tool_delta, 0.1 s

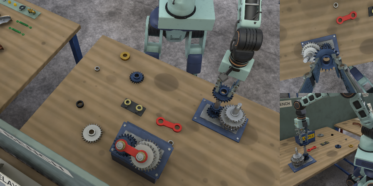R 324 906 574, 1 100 0, -88 1 47, 34. Base. Camera 1131, 0 85 52, 100 0 0

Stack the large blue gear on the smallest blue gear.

R500500507500500500488 B500500500
